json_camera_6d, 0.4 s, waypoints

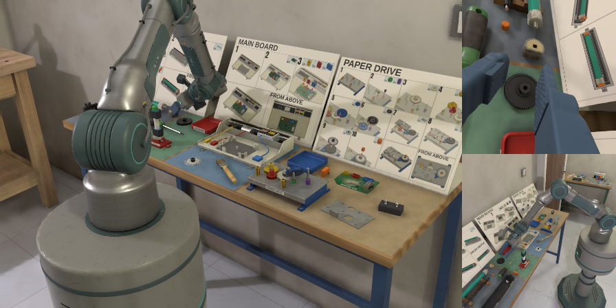R -162 -170 1822, -36 19 91, 80 -43 41, 34. Base. Camera 741, -6 -89 -46
{"arm": {"position": [-0.162, -0.170, 1.822], "rotation": [-0.470, -0.883, -0.006, 0.805, -0.431, 0.409], "gripper": 0.034}, "base": [0.000, 0.000, 0.000]}

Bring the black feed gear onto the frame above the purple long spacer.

{"arm": {"position": [-0.171, -0.174, 1.838], "rotation": [-0.421, -0.906, 0.035, 0.863, -0.389, 0.323], "gripper": 0.034}, "base": [0.000, 0.000, 0.000]}
